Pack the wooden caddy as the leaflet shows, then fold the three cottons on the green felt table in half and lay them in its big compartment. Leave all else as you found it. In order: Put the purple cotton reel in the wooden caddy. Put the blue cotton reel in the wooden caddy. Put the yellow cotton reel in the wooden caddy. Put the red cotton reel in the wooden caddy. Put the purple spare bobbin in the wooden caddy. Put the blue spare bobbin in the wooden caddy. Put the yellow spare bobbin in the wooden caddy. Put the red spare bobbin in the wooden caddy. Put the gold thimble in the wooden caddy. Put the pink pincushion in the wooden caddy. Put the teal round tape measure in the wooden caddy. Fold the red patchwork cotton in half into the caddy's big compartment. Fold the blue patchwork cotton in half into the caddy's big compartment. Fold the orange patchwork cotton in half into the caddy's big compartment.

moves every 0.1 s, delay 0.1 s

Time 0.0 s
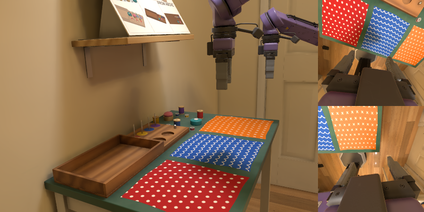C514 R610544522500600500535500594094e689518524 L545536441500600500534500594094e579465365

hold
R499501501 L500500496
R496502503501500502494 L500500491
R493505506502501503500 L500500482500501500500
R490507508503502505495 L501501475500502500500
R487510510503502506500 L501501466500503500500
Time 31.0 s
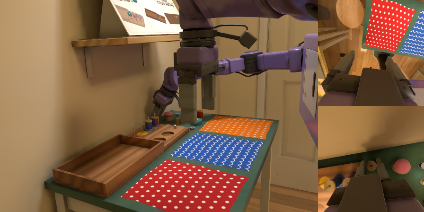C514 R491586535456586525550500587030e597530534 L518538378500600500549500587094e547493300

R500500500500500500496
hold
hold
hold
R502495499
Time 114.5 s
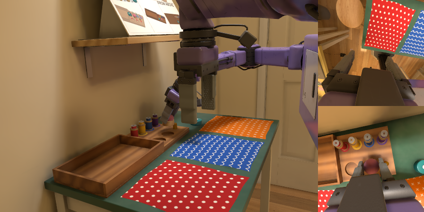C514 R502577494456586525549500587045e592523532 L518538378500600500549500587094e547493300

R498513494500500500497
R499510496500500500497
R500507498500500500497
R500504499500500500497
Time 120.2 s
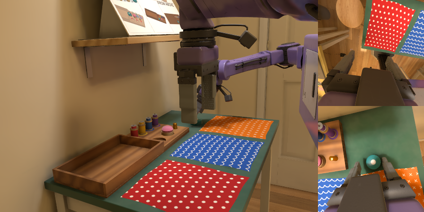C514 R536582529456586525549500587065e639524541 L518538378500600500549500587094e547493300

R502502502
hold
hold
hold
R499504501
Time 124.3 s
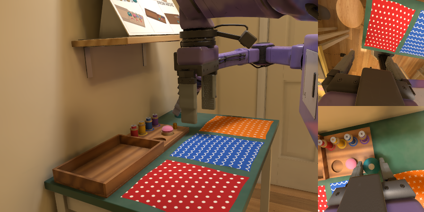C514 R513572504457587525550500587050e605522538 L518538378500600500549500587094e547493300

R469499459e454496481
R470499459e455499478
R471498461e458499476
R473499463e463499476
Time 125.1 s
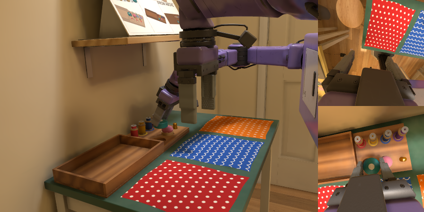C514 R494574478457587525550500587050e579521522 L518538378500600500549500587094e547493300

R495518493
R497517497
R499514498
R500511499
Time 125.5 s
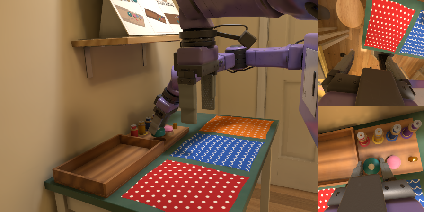C514 R493580476457587525550500587050e577523520 L518538378500600500549500587094e547493300

R500506500
hold
R500501500
R500501500
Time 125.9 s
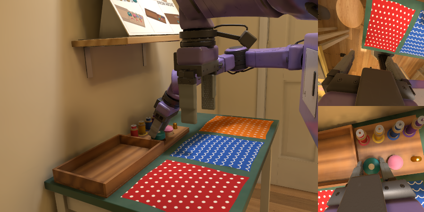C514 R493582476457587525550500587050e577524520 L518538378500600500549500587094e547493300

Re500504500
R500501500
hold
hold
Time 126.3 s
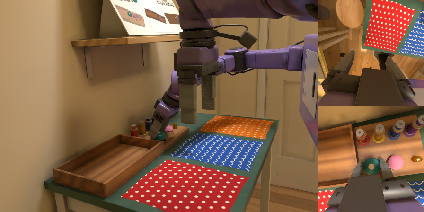C514 R493582476457587525550500587050e577525520 L518538378500600500550500587094e547493300

hold
R501501500
hold
R501502501
R501502500
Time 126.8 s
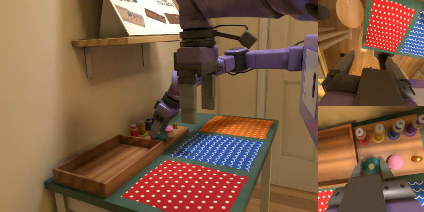C514 R493583476457587525550500587050e577525520 L518538378500600500550500587094e547493300

R500503500
R500503500
R500504500
R500505500
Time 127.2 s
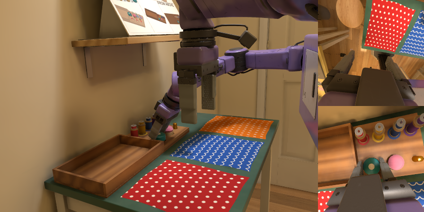C514 R493584476457587525550500587050e577526520 L518538378500600500549500587094e547493300

R500505500
R500504500
R500503500
R500503500
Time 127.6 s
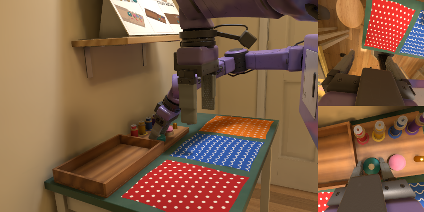C514 R493586476457587525550500587050e577526520 L518538378500600500549500587094e547493300

hold
hold
hold
R501500500500500500510
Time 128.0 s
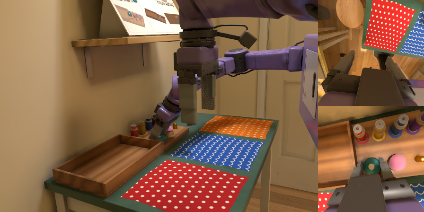C514 R493586476457587525550500587050e577526520 L518538378500600500549500587094e547493300

R501500500500500500507
hold
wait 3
R501495499 L499502500500502500500
R503490498 L499504501500504500500e496506500
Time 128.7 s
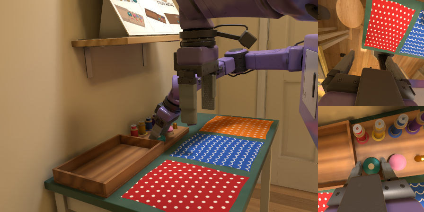C514 R493586476457587525550500587057e577526520 L518538378500600500550500587094e547493300

R506483496 L498507501500507500500
R509479495e503491503 L497509501500509500495
R510476492500498499500e503489503 L496512501500511500500
R511478490501496498500e502491502 L496513502500513500500
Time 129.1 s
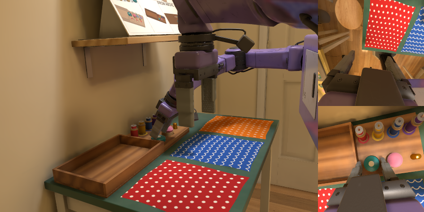C514 R495580475456587525549500587057e578523521 L517541378500600500557500582089e545496300

R510485487501491497500 L495513502500514500500
R510494484501487495500 L495513502500515500496
R509500483501485494500 L495513502500515500500
R509501482502484494500 L495512502500515500500
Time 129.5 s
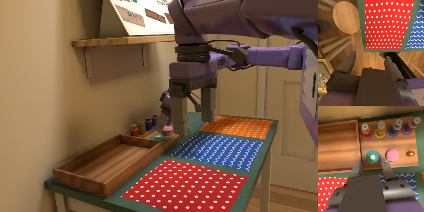C514 R499575470458588521538497592057e578521521 L515546379500600500571500570085e543498301

R508501483502484494500 L495512501500514500500
R508501483501484494500e497502497 L495512501500514500495
R508501483501484494500e497505498 L495513502501514501500
R509502482501484494500 L495512502501515500500
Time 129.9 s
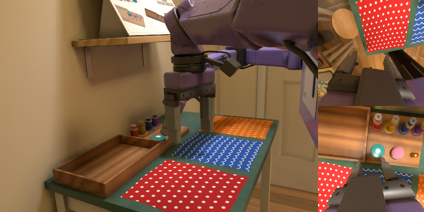C514 R502576464461591514519493598057e577521520 L513551379500600500583500556080e542500301

R509501482501484494500 L495512502500515500500
R509501482501484494500 L495512501500515500496
R509501483502484494500 L495512502500515501500e496508502
R509501483502484494500 L495512502500514500500e496509501
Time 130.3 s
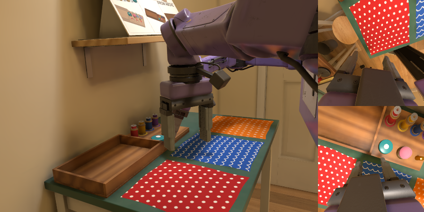C514 R506576457465593508497490599057e576522519 L511555380500600500592500539076e540501301

R509501483502484494500 L495512502500514500500
R509500484501484494500 L495512502500515500496
R510501483501485494500 L495512502500515500500
R510501483501485494500e494503494 L495512501500515500497
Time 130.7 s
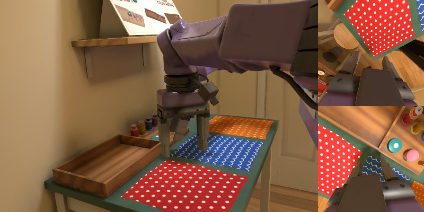C514 R509576451471596504476489597057e574522517 L509560381500600500598500521072e539504302

R509501483501484494500e493504493 L495512501500514500500
R509501484501484494500e492503492 L495513501500514500500
R510501483501484494500e492501491 L495513502500514501500
R510501484502484494500e492501491 L495512502500515501496
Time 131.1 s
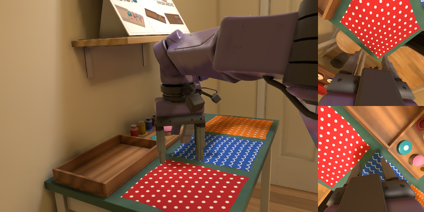C514 R513577445478598501457490590057e571523514 L507565381500600500600500503069e537505303

R510501484502484494500e492502491 L495512502501515500500
R509501484501484494500e492503490 L495512502501515500500e497505501
R509501483501484494500e492503489 L495512502500515500500e496504502
R509500484501484494500e493502490 L496512502500515500496
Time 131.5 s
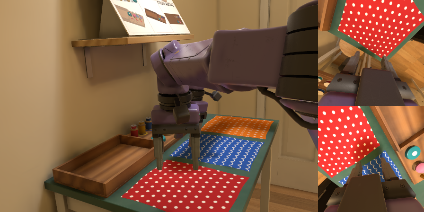C514 R517577439486599499439492579057e569524510 L505569382500600500599500484065e536507304

R510500484501484494500e492501488 L496512502500514500500
R510500484502484494500e493501489 L495512502500514500500
R509501484502485495500 L495512501500514501500
R509501485502486495500 L496512501500514500496
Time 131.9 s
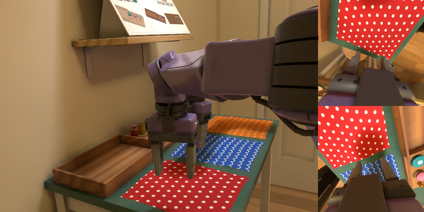C514 R520577433493600499423495564057e566524506 L504574382500600500594500466061e534508305

R508503487501487495500 L496512501500512500500
R507505488501488495500 L496512502500511500500
R507511489 L496516502
R507517490e498512495 L497519502
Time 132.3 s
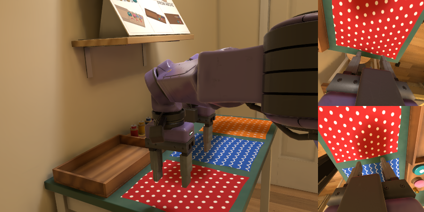C514 R523579428499600500414499551057e564525501 L502578383500600500587500452057e533510306

R505519492e499516496 L498520501
R504518493e499514496 L499518501
R503514494 L499514501
R503510496 L499510501
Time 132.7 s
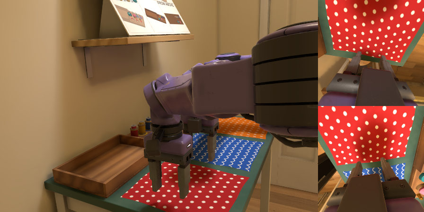C514 R525585425500600500413500550057e563530500 L501585383500600500587500451057e531512307

R502506498 L499506501
R501503499
L500501500
hold
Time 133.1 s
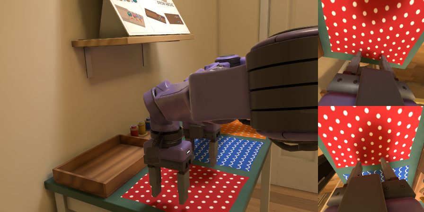C514 R526588424500600500413500550057e563530499 L501588384500600500587500451057e531512308

R500500500
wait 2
R500503500 L500503500
R500506500 L500506500
R500509500 L500509500
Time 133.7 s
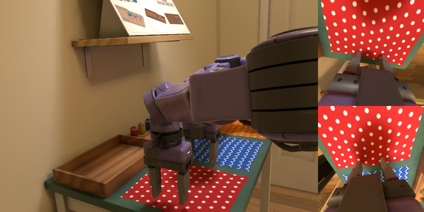C514 R526589424500600500413500550057e563531499 L501589383500600500587500451057e531512308

R500509500 L500509500
R500509501 L500509500
R501508500 L500508500
R500507500 L500507500
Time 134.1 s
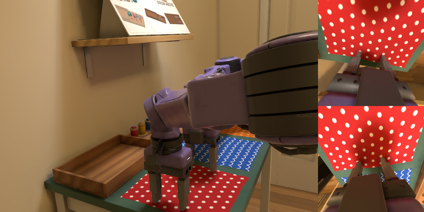C514 R526592424500600500413500550057e563532499 L501592384500600500587500451057e530513308

R500505500 L500505500
R500504500 L500504500
R500503500 L501503500
R500503500500499500495 L501503500500500500495
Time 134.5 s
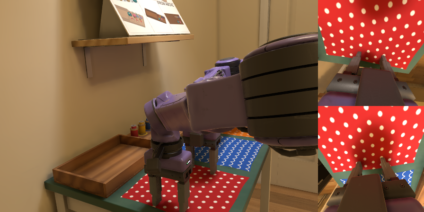C514 R526593424500600500413500550057e563533499 L501593383500600500587500451057e530514309

Re501506500
hold
hold
hold
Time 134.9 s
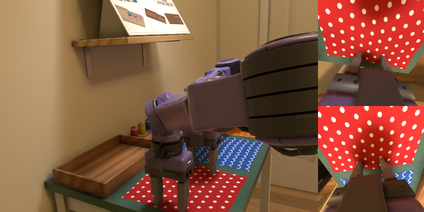C514 R526593424500600500413500549052e563534499 L501593383500600500587500451052e530514309

R500503501500500500496 L500503501500500500495
hold
R499503501500500500495 L499503500500500500495
hold
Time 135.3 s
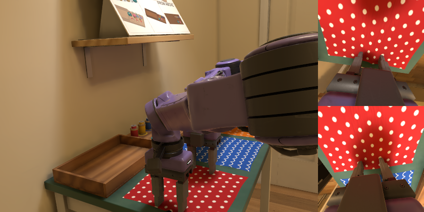C514 R526593424500600500413500549044e564534499 L501593384500600500587500451044e530514309

R499503501500500500495 L499503500500500500495
hold
R500503501500500500495 L499503500500500500495
hold
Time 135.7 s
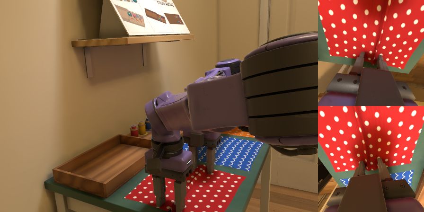C514 R526593424500600500413500549035e564534499 L501593384500600500587500450035e530514309

R500503501501500500495 L500503500500500500495
hold
hold
R499503501
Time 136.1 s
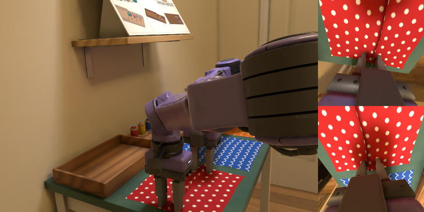C514 R526593424500600500413500549030e563534499 L501593384500600500587500450030e530514309

R499503501500500500495 L500503500500500500495
hold
hold
hold
R499503501500500500495 L499503500500500500496
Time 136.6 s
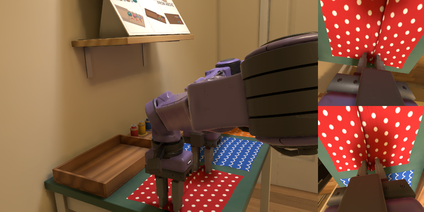C514 R526593424500600500413500549026e564534499 L501593383500600500587500450026e530514309

hold
hold
hold
R499503501500500500496 L499503500500500500494
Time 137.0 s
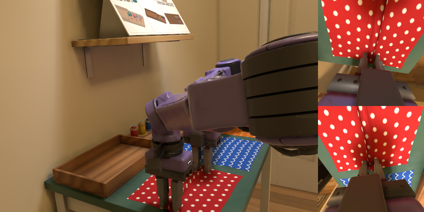C514 R526593424500600500413500549021e564534499 L501593384500600500587500450022e530514309

hold
hold
hold
R499503500501500500495 L500503500500499500496
hold
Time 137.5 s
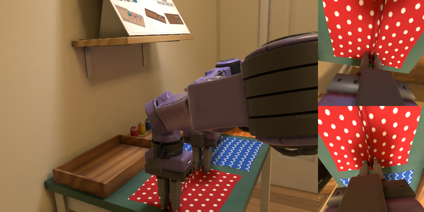C514 R526593424500600500413500549013e564534499 L501593384499600500587501450013e530514309

hold
L500503500500500499500
R499503500500500500494 L500503500500500499493
R499503500500500500494 L500503500500500499493
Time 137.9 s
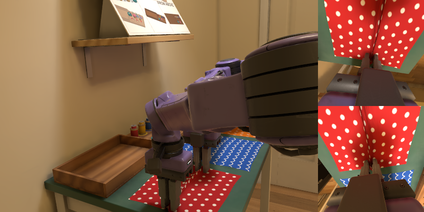C514 R526593424500600500413500549004e563534499 L501593384500600500587500451003e530514309

R500503501500500500495 L500503500500500500500
hold
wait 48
R499499501 L500499500
R499494501 L500494500
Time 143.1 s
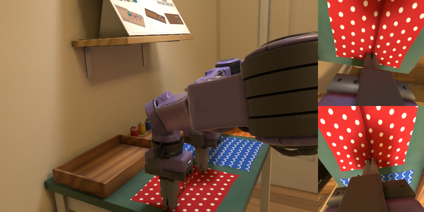C514 R526593424499600500413500549002e564534499 L501593384499600500587501451003e530514309

R499487501 L500487500500500500495
R500481500 L501481500e503498497
R500477500 L501477499
R500475500e499486501 L501475499
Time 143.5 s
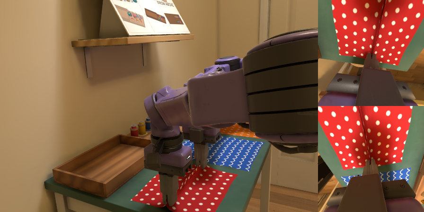C514 R526588425500600500413500549002e563530500 L501588384500600500587501451002e531513307

R499471501e499486500 L500472500
R500469501 L500469501
R500467502 L500467501
R500467502 L500467501
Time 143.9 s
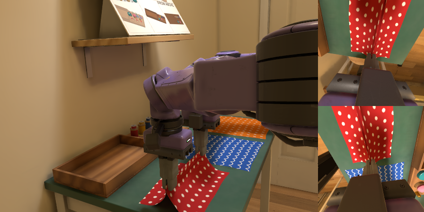C514 R525577425499600500413500549002e563523500 L501578384500600500587501451002e533509306

R499467502e500480499 L499467502
R498468503e500482498 L498468503
R494470506501500502500e502481500 L494469506501500502500
R490472510503500504500e503481501 L491471510503500505500
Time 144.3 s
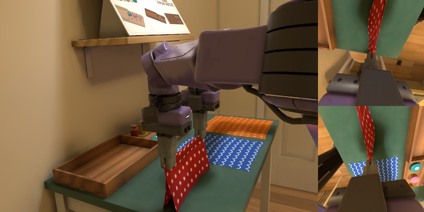C514 R525565426499600500413499549002e563516500 L501566384499600500587501451002e533505307

R487474513504500507500e503483501 L487475513504500507500
R485478515505500508500e503487502 L485479515505500508500
R484486515505500509500 L484486515505500508500
R484493514506500509500 L484492514506500509500
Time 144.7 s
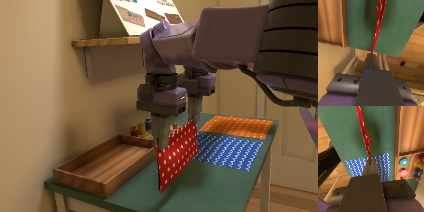C514 R520556430491599505413490549002e565510501 L496557389491599505586511451002e533502309

R485497513506500509500 L484497512506500509500
R485498512506500509500 L485499512506500510500
R485499511505500509500 L486500511506500509500
R486500511505500509500e500503501 L486499512505500509500
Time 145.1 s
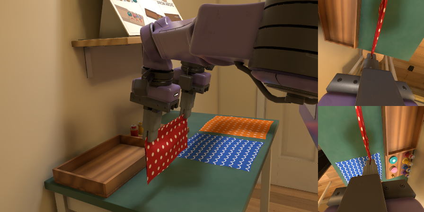C514 R514555435480597512415477548002e565509502 L490555393480597512585524452002e532503309

R487500511505500509500e500503501 L486499511505500509500
R488499510505500508500e500503501 L487499510505500508500
R489499509504500507500e500502501 L489499509505500507500
R490499508504500506500e500503501 L490499508504500506500
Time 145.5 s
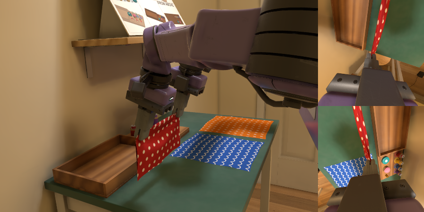C514 R509555438470594517419465546002e565510503 L485555397470594518581535454002e532504309

R491500507503500506500 L491499507503500506500
R492500507503500506500 L492500507503500506500
R493500506503500505500 L493499506503500505500
R494499505503500504500 L494500505502500504500
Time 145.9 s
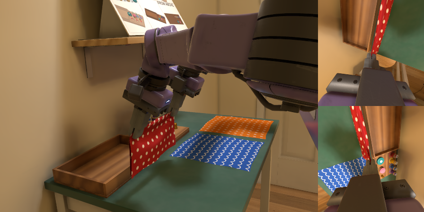C514 R506555441463590521421457545002e566511503 L482555400463590521579543455002e532504310

R495499504502500503500 L496499503502500503500
R496499503 L497500502
R498500502 L498500501501500501500
R499500501500500501500 L499500501
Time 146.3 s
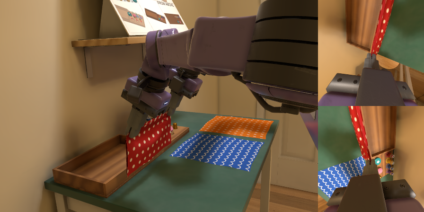C514 R504555442460589523423453544002e566511503 L480555401460589523577546456002e531505310

hold
hold
hold
hold
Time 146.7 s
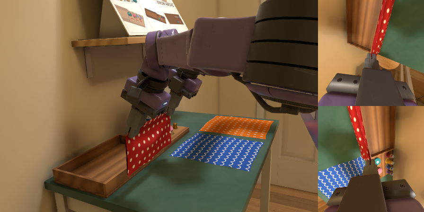C514 R504555443459588523423453544002e566511504 L480555401460588523577547457002e531505310

R498500501501500501500 L497500502501500502500
R494500503502500502500 L494500504e497504502
R491500505502500503500 L491500506502500503500
R489500507502500504500 L489500506502500504500
R487500509503500505500e500507502 L487499508503500505500
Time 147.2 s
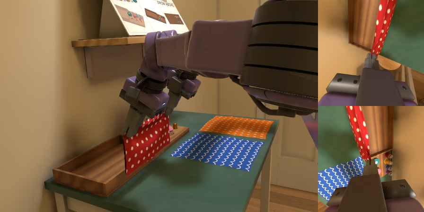C514 R501555444457587525424450543002e566512503 L477555402457587525576549457002e530506311

R486499509503500505500 L486499509503500506500
R484499510504500506500 L484500510504500506500
R482500511504500507500 L482500511504500507500
R480500512504500507500 L480500512505500507500
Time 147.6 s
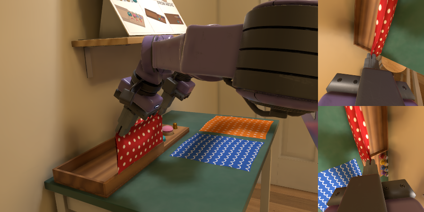C514 R496554447451583528428444541002e565514504 L472555406451583528572556459002e529506312

R479500513504500507500e499507500 L479499513505500508500
R479500514505500508500e499508500 L478500513505500508500
R478500514505500508500e499509500 L478500514505500508500
R477502514504500507500e500508501 L477501514504500507500
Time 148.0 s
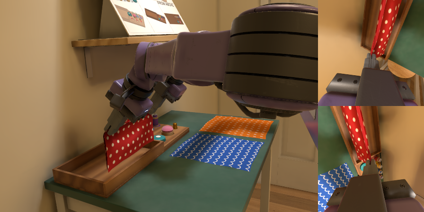C514 R488555452444576532434435538002e565516504 L464555410444576532566565463002e526507315

R476502514503500506500e498507498 L477502514504500506500
R476503514503500506500e499506499 L476503515503500505500
R477504514503500506500e499507499 L477504514503500505500
R478504514503500506500e499506499 L478504514503500506500
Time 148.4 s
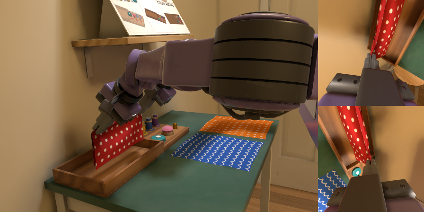C514 R479556456438570535439429535002e565519503 L455556415438570535561571465002e523508321

R479504513503500505500e498506497 L479504513503500505500
R480504512503500504500 L480504512503500504500
R481505511502500503500 L481505511502500503500
R483505510 L483505510
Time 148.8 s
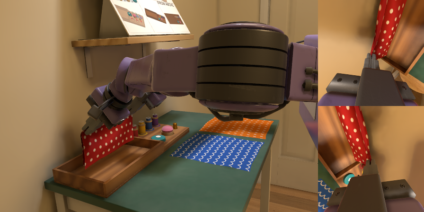C514 R471557461435565538443424532002e564521502 L447557420435565538557576468002e520510326

R485506510 L485506509
R487506509 L487506508
R488506508 L488506508
R489505506e498506497 L489505507
